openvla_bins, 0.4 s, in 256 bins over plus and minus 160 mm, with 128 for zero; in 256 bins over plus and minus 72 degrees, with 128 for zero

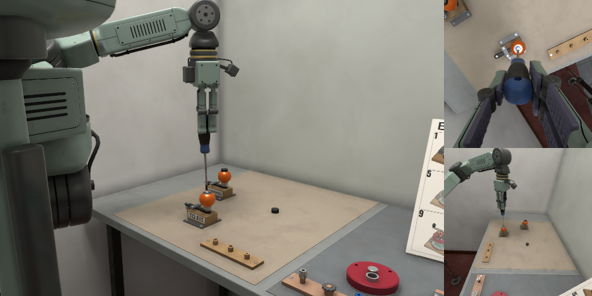R -42 -57 932, 0 97 22, 34 21 -92, 29. Camera 409, 0 -97 -22

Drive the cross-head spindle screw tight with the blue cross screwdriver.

130 129 126 128 46 109 43
